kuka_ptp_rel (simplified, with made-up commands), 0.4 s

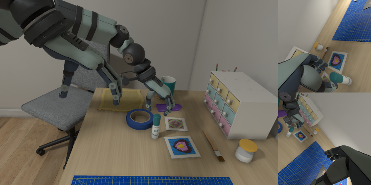R joints 152 10 57 100 59 -20 -2, 501 -44 1035, 0 0 -100, 100 0 0, 81, tips 13 -10 103, 18 89 104, 3 90 105, -11 90 102. L joints 121 -13 -30 67 -41 -11 11, 671 165 860, 0 1 -100, -94 34 0, 43, tips 13 -12 105, 18 -67 105, 4 -67 105, -10 -68 102. Torso joints 602. Camera 577 -349 1208, 5 88 -48, 100 -3 5

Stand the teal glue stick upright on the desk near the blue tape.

R: PTP_REL {A1 0.05, A2 0.04, A3 0.03, A4 0.10, A5 0.02, A6 0.02, A7 0.05}
L: PTP_REL {A1 -3.48, A2 -0.27, A3 0.51, A4 0.33, A5 2.12, A6 3.24, A7 -1.05}
L: GRIP(29.7)
L: SET_thumb({thumb_x 0.2, thumb_y -4.0, thumb_z 0.0})
L: SET_index({index_x 0.0, index_y 5.5, index_z 0.0})
L: SET_middle({middle_x 0.0, middle_y 5.3, middle_z 0.0})
L: SET_ring({ring_x 0.0, ring_y 5.3, ring_z 0.0})
